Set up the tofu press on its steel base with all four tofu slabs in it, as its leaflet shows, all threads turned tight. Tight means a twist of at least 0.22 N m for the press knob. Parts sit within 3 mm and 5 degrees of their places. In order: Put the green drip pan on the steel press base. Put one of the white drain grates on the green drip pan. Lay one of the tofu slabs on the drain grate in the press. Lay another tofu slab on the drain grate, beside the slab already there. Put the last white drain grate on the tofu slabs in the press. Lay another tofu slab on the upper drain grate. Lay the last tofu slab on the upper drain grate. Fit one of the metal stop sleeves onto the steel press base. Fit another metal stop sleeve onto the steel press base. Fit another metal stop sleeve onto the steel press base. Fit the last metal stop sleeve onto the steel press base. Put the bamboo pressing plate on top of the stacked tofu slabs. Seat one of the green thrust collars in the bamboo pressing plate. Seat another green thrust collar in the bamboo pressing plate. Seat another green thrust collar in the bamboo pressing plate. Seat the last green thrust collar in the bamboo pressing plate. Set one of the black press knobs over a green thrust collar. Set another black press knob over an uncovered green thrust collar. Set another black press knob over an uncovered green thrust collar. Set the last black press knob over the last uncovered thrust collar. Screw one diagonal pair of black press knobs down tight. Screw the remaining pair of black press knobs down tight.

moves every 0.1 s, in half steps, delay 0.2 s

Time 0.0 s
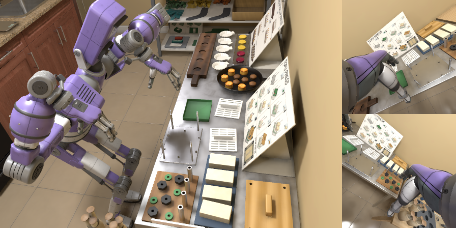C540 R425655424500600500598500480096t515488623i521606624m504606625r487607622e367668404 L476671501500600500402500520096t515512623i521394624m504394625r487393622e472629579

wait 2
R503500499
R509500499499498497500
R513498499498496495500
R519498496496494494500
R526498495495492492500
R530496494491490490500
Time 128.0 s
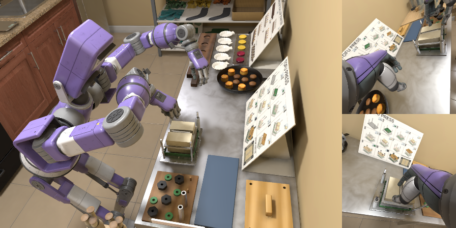C540 R482694476509598516591498458020t515523625i515572626m506543574r490540566e450640401 L513692539500600499447501585042t515482625i523424625m506425626r490460566e439666590

R513512389492492503500e454532396
R511512388494492504500
R513510389494492504500
R513510389492492503500
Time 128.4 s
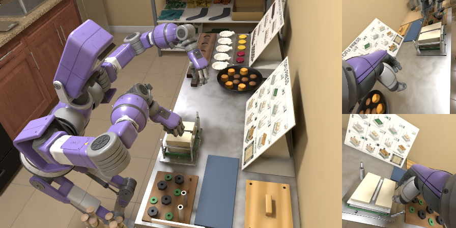C540 R485696453506599511593499464020t515523625i515572626m506543574r490540566e440646380 L513692539500600499447501585042t515482625i523424625m506425626r490460566e439666590

R513512389493492502500
R512512391493492502500
R512514387492492503500
R511514388492492503500e429522451
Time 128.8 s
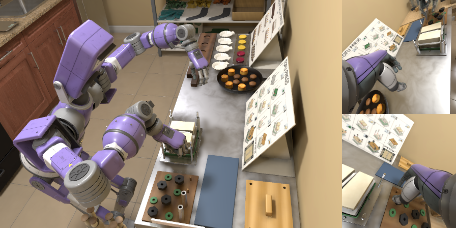C540 R487698430503600507595499469020t515523625i515572626m506543574r490540566e426652364 L513692539500600499447501585042t515482625i523424625m506425626r490460566e439666590

R512512397493492502500e437518463
R511508410493492502500e445514470
R509508428
R507504449497498501500
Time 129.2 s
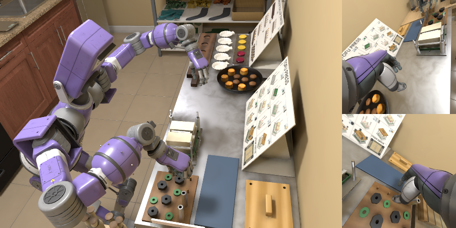C540 R490701407501600502597500475020t515523625i515572626m506543574r490540566e413656356 L513692539500600499447501585042t515482625i523424625m506425626r490460566e439666590

R503504475498498499500
hold
hold
hold
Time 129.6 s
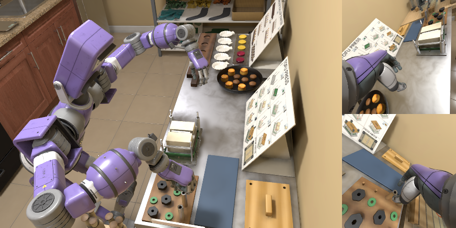C540 R491702398500600500597500478020t515523625i515572626m506543574r490540566e409658354 L513692539500600499447501585042t515482625i523424625m506425626r490460566e439666590

hold
R499512502
R499526502499500502500
R500534500
R500530500t500504500i500495500
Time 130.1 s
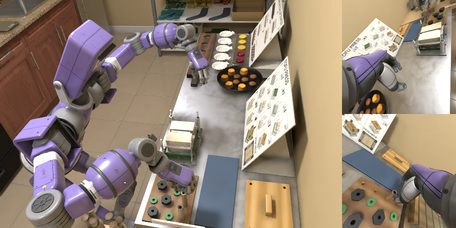C540 R491704398500600500597500478020t515523625i515572626m506543574r490540566e409659354 L513692539500600499447501585042t515482625i523424625m506425626r490460566e439666590

R500520500t500506500i500493500
R500510500i500493500
R500504500t500505500i500493500
R500502500t500505500i501493500
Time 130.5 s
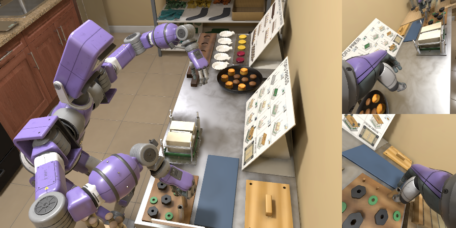C540 R491709398500600500597500478013t515527625i515567626m506543574r490540566e409660354 L513692539500600499447501585042t515482625i523424625m506425626r490460566e439666590

Rt500505500i501493500
Rt500503500i500496500
Rt500505498i500493497
Rt501511496i502488495m500500497r500500497
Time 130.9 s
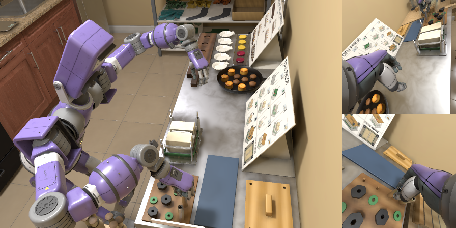C540 R491709398500600500597500478006t515531625i516561627m506543574r490540566e409661354 L513692539500600499447501585042t515482625i523424625m506425626r490460566e439666590

Rt502515495i503484494
Ri502486495m500500497r500500497
Rt501513496i502488496m500500497r500500497
Rt501508498i501493498m500500497
